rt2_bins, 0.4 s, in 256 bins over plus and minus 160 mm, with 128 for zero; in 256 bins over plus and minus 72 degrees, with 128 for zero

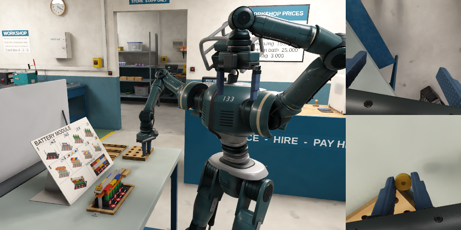R 218 -409 68, 0 0 -100, 97 26 0, 24. L 330 255 494, 0 0 -100, 0 100 0, 110. Base. Camera 953 729 610, -61 -76 -23, -78 63 1

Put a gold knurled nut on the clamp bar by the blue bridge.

0 188 161 146 128 128 172 255 128 128 128 128 128 128 0 128 128 128
